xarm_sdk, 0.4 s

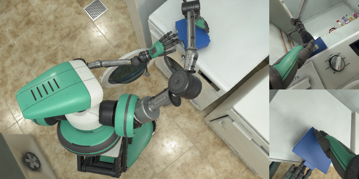R 579 -435 913, -22 34 -91, 47 -79 -41, 30, tips 56 104 74, 27 143 96, 5 154 101, -18 145 97, -40 123 85. L 516 -376 820, 38 -82 -43, -23 37 -90, 0, tips 56 -104 74, 25 -133 108, 4 -100 125, -16 -134 108, -40 -123 85. Camera 42 -378 1904, 20 17 -97, 13 -98 -15
right.set_servo_cartesian([579.1, -434.6, 912.5, -155.9, 0.8, 31.0])
right.set_gripper_position(262)
right.move_thumb(55.5, 103.9, 74.4)
right.move_index(26.8, 143.4, 96.5)
right.move_middle(4.7, 153.6, 101.5)
right.move_ring(-17.8, 145.1, 97.1)
right.move_little(-39.9, 122.7, 85.1)
left.set_servo_cartesian([516.3, -376.1, 820.4, -115.7, -2.8, -153.5])
left.set_gripper_position(0)
left.move_thumb(55.7, -103.6, 73.9)
left.move_index(24.7, -132.5, 107.8)
left.move_middle(4.0, -100.3, 125.1)
left.move_ring(-16.3, -133.7, 107.6)
left.move_little(-40.2, -123.2, 84.7)

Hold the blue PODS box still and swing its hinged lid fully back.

right.set_servo_cartesian([578.1, -433.4, 911.1, -155.9, 0.8, 31.1])
right.set_gripper_position(257)
right.move_thumb(55.2, 104.1, 74.5)
right.move_index(26.8, 142.5, 97.4)
right.move_middle(4.7, 153.5, 101.5)
right.move_ring(-17.9, 144.5, 97.6)
right.move_little(-40.0, 122.3, 85.1)
left.set_servo_cartesian([518.2, -379.9, 821.6, -115.9, -2.4, -153.5])
left.set_gripper_position(2)
left.move_thumb(55.6, -103.7, 73.9)
left.move_index(24.7, -132.3, 108.0)
left.move_middle(4.0, -100.0, 126.0)
left.move_ring(-16.2, -133.6, 107.7)
left.move_little(-40.1, -122.6, 85.4)
